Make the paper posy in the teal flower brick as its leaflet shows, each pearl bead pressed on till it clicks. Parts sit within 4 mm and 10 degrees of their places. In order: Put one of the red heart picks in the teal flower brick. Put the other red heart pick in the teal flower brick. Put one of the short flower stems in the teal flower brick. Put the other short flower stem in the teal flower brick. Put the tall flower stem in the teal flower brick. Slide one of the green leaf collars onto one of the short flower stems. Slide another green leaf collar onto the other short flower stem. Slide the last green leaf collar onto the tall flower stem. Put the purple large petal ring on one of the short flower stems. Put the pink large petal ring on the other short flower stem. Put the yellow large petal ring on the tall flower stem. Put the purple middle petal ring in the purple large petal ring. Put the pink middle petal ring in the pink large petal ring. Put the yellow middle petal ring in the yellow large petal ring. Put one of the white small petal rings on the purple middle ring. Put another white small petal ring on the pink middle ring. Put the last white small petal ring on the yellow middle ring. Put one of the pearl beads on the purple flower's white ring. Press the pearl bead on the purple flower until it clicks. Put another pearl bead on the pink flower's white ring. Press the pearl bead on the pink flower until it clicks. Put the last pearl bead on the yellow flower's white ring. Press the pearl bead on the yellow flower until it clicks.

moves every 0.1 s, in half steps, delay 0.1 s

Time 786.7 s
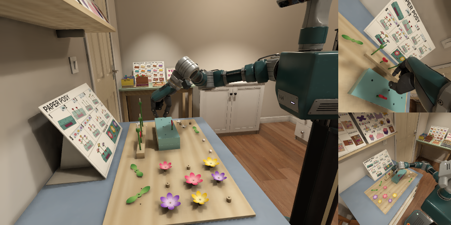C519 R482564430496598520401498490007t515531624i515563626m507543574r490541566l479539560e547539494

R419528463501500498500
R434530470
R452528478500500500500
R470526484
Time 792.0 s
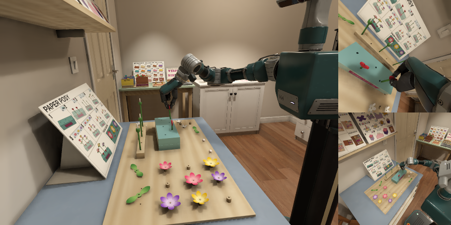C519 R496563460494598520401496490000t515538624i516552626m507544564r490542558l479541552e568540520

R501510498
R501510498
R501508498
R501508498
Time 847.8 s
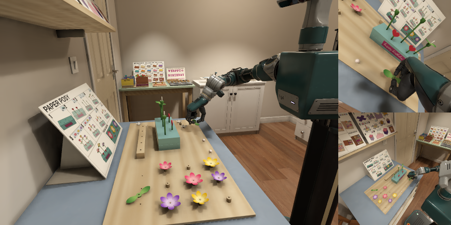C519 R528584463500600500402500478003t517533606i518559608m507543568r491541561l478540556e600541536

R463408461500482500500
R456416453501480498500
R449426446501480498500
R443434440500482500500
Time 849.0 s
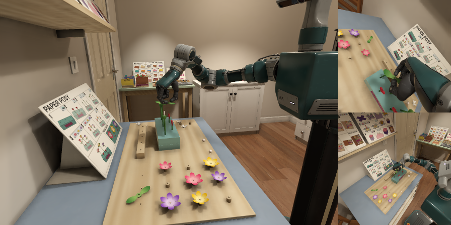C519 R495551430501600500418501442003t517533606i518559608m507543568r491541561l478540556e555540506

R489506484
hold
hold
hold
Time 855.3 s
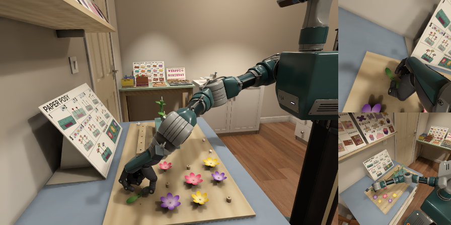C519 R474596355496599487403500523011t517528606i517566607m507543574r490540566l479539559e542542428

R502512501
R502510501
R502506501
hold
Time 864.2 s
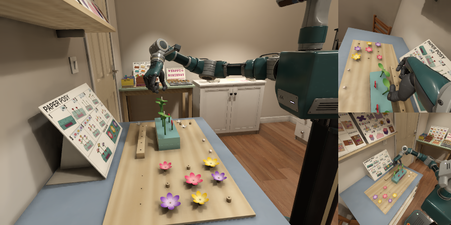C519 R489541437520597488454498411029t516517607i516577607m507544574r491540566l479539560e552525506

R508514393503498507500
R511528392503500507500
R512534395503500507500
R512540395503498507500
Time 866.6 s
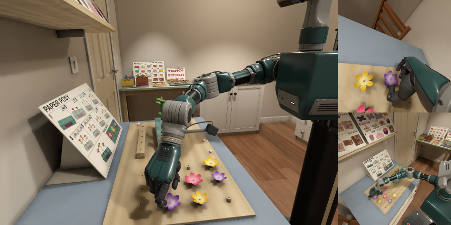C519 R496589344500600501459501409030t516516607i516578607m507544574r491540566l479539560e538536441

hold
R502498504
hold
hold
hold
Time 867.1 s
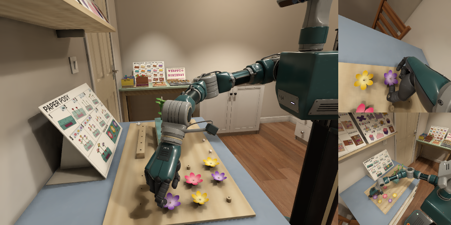C519 R496589344500600500459500409030t516516607i516578607m507544574r491540566l479539560e538536442

R504512498
R504522498497500501500
R502524497
R500518500
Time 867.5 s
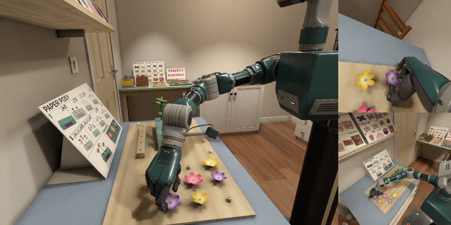C519 R496592344500600499459499409030t516516607i516578607m507544574r491540566l479539560e538539442

R503514499
R502510501
hold
hold
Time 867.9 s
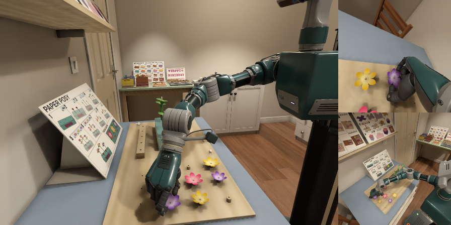C519 R496595344500600499459499409030t516516607i516578607m507544574r491540566l479539560e539540442

Rt500502499i500497500
Rt500505499i500495500
hold
Rt500504500i500495500
Ri501495500
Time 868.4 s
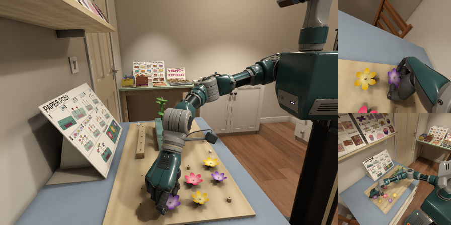C519 R496595344500600499459499409023t516520606i516573607m507544574r491540566l479539560e539540442

Rt500498500i500499500
Rt500499500m500500498r500500499l500500499
Rm500500497r499500498l500500498
Rt500502500i500499500r499500497
Rm500500498l500501498
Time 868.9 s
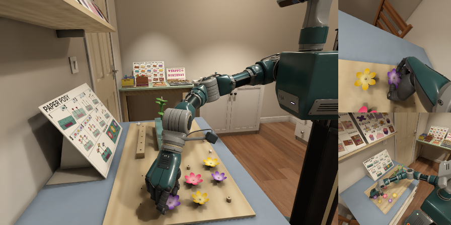C519 R496595344500600499459499409023t516520606i517572608m507544572r490540564l479539558e539540442

Ri500498500
R503498499
R503490499
R502478501
R501466505t500502500i500498500
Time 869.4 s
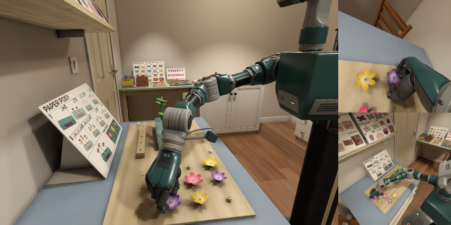C519 R496592343500600499459499409021t516521606i517570608m507544571r490540563l478540557e538539442

R502460513500502500500
R500448531500506500500i500498499
R497436547500508500500
R496430568500510500500e489456565
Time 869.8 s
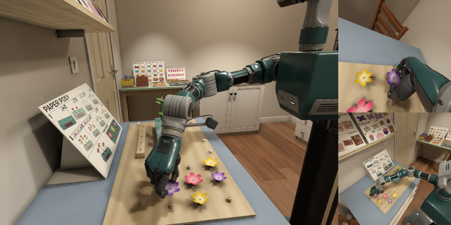C519 R496584348500600499456499410020t516522607i517570608m507544571r490540563l478540557e537536446

R495430581501510498500i500498499
R494434592501510498500
R494438595501510498500
R495442597500510500500
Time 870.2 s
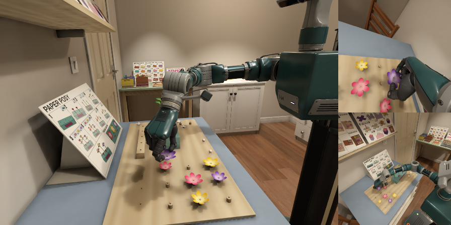C519 R494570366500600499450499414020t516522607i517570608m507544571r490540563l478540557e536527462

R494444599502510501500
R493450601503510499500e520472582
R492452598501510498500
R494454599501512498500
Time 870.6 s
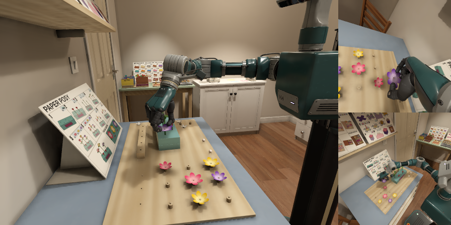C519 R492557390500600499443499418020t516522607i517570608m507544571r490540563l478540557e540521484

R493456601501512498500
R492458603500510500500
R494462604501510498500e539482568
R494464604503510499500
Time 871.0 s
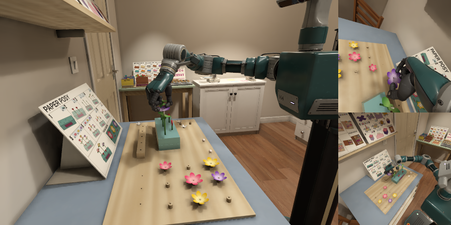C519 R490548412500600499436499423020t516522607i517570608m507544571r490540563l478540557e548518500

R493468605503510499500
R493472605500510500500
R492474607500512500500
R493478608500512500500
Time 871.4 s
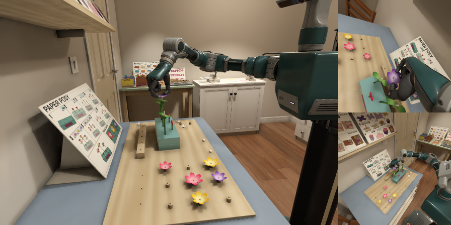C519 R488542435500600499430499429020t516522607i517570608m507544571r490540563l478540557e557517512

R493484608503510499500e547498547
R493494608503510499500e543496540
R492502603500510500500
R495516590500510500500
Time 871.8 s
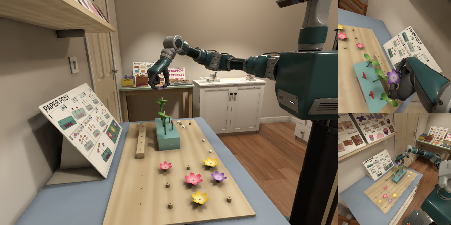C519 R487540456500600500425500434020t516522607i517570608m507544571r490540563l478540557e565516520

R496526572503510499500
R497530547503508499500
R498528527
R500518512500502500500
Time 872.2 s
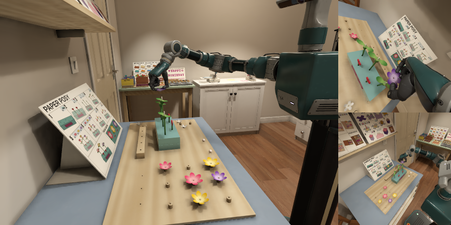C519 R485546470500600500421500438020t516522607i517570608m507544571r490540563l478540557e572520525

hold
hold
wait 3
R503498495
hold
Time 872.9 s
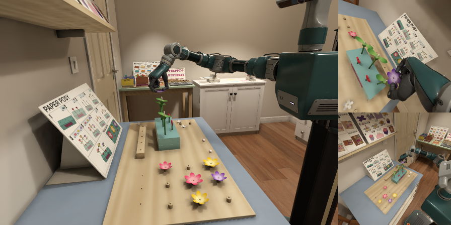C519 R485547471500600500421500439020t516522607i517570608m507544571r490540563l478540557e572520526

hold
hold
R501514498500504500500
R503530499500508500500
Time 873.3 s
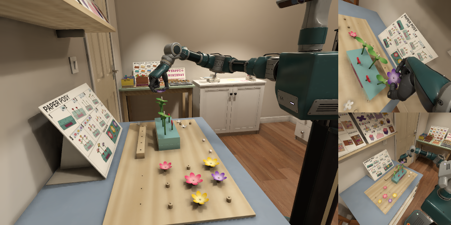C519 R485547470500600500421500439020t516522607i517570608m507544571r490540563l478540557e572520526

R503536499
R504528498
R502522497
R502516497
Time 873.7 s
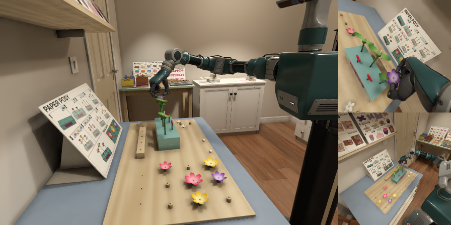C519 R485554471501600500419500442020t516522607i517570608m507544571r490540563l478540557e573523526

R501514498
R503512499
R501510498
R502510497e502498501
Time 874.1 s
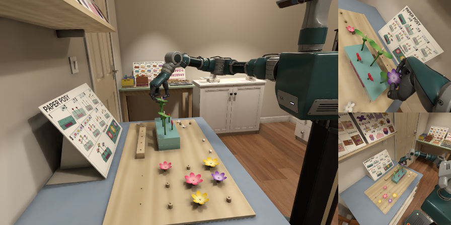C519 R485558471501600500419500442020t516522607i517570608m507544571r490540563l478540557e574524527

R502510497
R503510499
R503512499
R501510498
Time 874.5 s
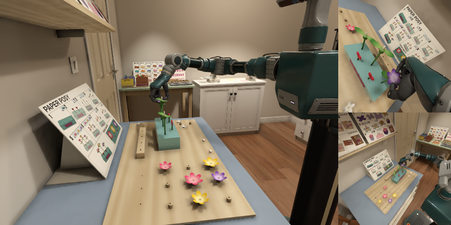C519 R485560471501600500419500442020t516522607i517570608m507544571r490540563l478540557e574524527

R502506497t500500499i500500499
Rt500497500i500504500m500499502r500500502l500500501
Rt498495500i499506500m500500504l501499503
Rt499495500i499506500
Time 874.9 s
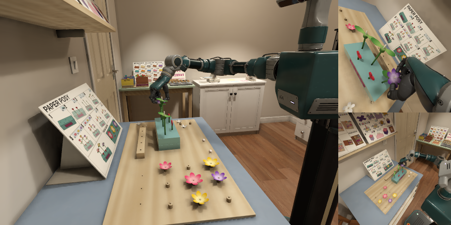C519 R485561471501600500419500442024t516519607i517573607m507543573r490540564l478540558e574525527

Rt500497500r500500502
Rt501499500
hold
hold
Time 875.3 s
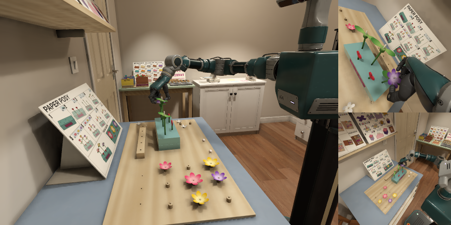C519 R485561471501600500419500442029t516517607i516577607m507544575r490540566l479539560e574525527

hold
hold
R501482498
R502464497i500501500
R504446489
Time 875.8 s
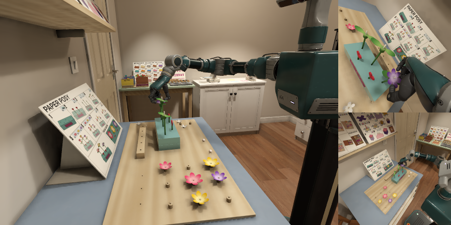C519 R485559471500600500419500442029t516517607i516577607m507544575r490540566l479539560e574524527

R508438479500498500500
R512432456500492500500
R518436431500490500500
R524454409500488500500e471478478
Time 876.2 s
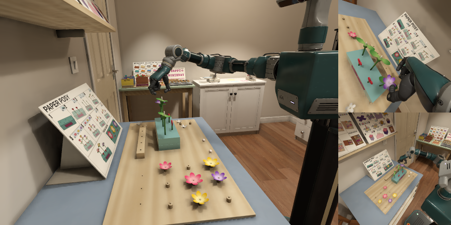C519 R487546465500600500421500439029t516517607i516578607m507544575r490540566l479539560e570519524

R529474398500488500500e467480473
R529492394500488500500
R528506395500488500500
R530516396500488500500
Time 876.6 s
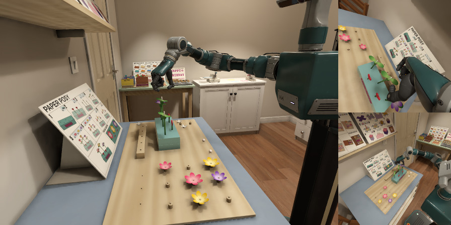C519 R492542446500600500426500433029t516517607i516578607m507544575r490540566l479539560e564516519

R530524396500488500500
R529530398500486500500e460508457
R528536400500486500500e463504457
R529540401499488502500e464510455
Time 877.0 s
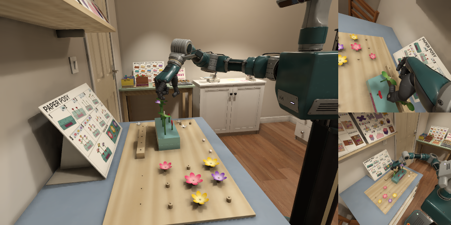C519 R498547422501600500433501425029t516517607i516578607m507544575r490540566l479539560e554517508

R528542403499488502500
R527544404500488500500
R526548406500488500500
R525552408500488500500
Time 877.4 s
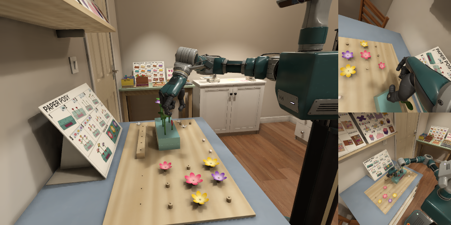C519 R503555404500600500439501420029t516517607i516578607m507544575r490540566l479539560e548520500

R527554409499488502500
R526558411499488502500e474528438
R524560414499488502500e479530438
R523566418500488500500e482532438
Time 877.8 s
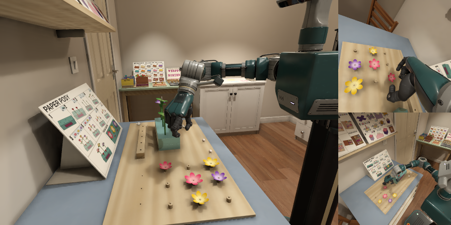C519 R509569383500600500448500415029t516517607i516578607m507544575r490540566l479539560e540527482

R521568426500488500500
R518564439499488502500
R516556451499488502500
R511546467500492500500
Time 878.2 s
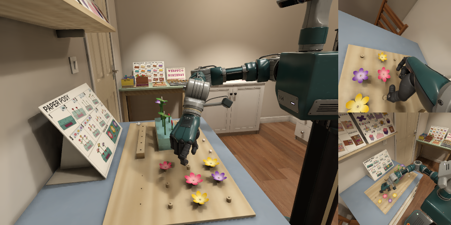C519 R513582369500600500456500410029t516517607i516578607m507544575r490540566l479539560e538535471

R508536479500494500500
R503518490
R502506497
hold
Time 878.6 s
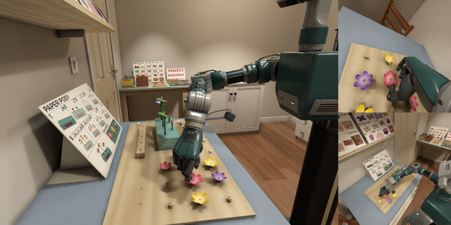C519 R514589365500600500459500409029t516517607i516578607m507544575r490540566l479539560e538538468

hold
hold
hold
R502500501
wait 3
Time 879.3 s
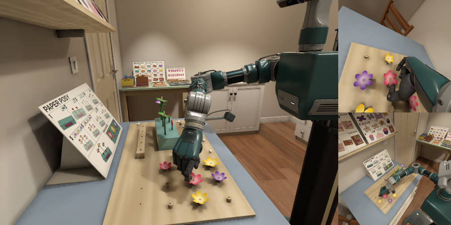C519 R514589365500600500459500409029t516517607i516578607m507544575r490540566l479539560e538538469

R504512498
R505522496497500501500
R505524496
R503520499500500500500
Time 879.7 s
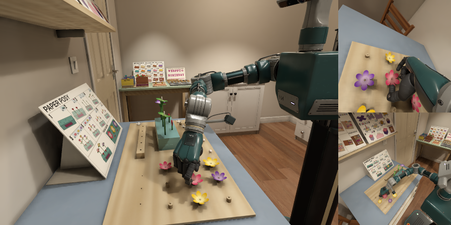C519 R514592365500600499459499409029t516517607i516578607m507544575r490540566l479539560e538540469

R503514499
R501510498
hold
hold
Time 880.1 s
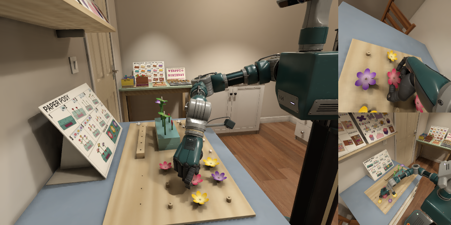C519 R514595365500600500459500409029t516517607i516578607m507544575r490540566l479539560e539541469

Rt500502500i500497501
Rt500505500i500495501
Ri501495500
Rt501504500i501495500
R503500499t501500500i501495500
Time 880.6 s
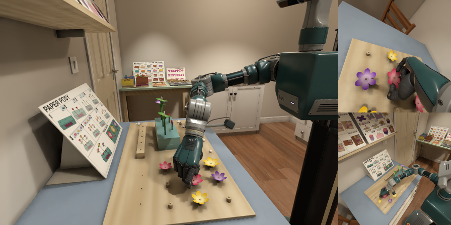C519 R514595365500600499459500409023t516521607i517573608m507544575r490540566l479539560e539542469

Rt500499499i500499499m500500499r500500499
Rm500500498r500500498l500500498
Rm500500497r500500497
Rt500502500i500498500l500500498
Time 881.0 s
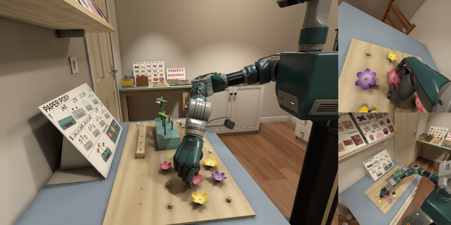C519 R514595365500600500459500409023t516520606i517572607m507544573r490540564l479539558e539542469

Rm500500498
Rr500501499
R501498498i500499500l500501499
R501490498
R501480498t500501500i500498500
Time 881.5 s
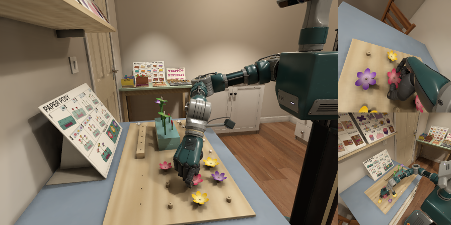C519 R514594365500600499459500409022t516521606i517571608m507544571r490541563l478539557e539541469

R501470503500502500500i500498500l501500500
R498464511500504500500t500501500e497474512
R492454528500510500500i500498499
R485446545500514500500t500502499
